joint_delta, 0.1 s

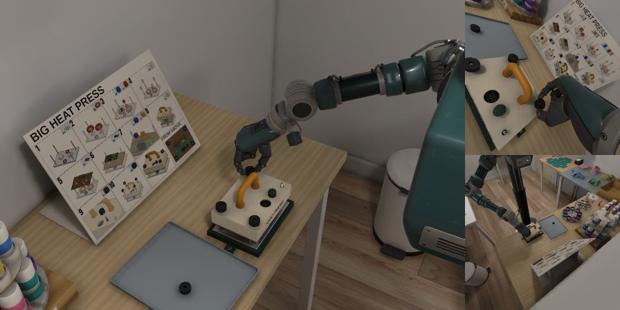R joints 19 58 -44 95 56 -37 0, 504 -264 95, 1 0 -100, 89 46 1, 10, tips 10 31 123, 21 67 126, 6 45 63, -9 42 56, -22 41 51. Torso joints 843. Base. Camera 72 631 1024, 35 -66 -66, -88 -47 -1

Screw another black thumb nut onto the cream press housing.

R502506505511498491510502t501498500i501501500m500500500r499500500l501499500 B500500500
